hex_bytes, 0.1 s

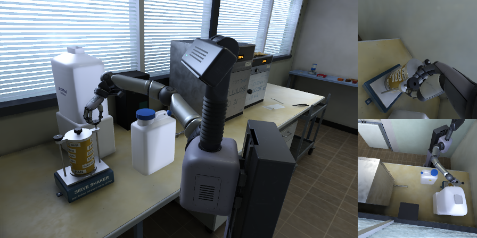R -356 456 939, 0 100 -1, -58 0 -81, 27, tips 13 19 104, 18 58 105, 3 59 105, -11 52 102. Base. Camera 769, 2 41 91, 100 -5 0

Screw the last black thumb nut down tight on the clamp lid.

7FB806811800800800D8A800800800800800800800800800800800800800800800
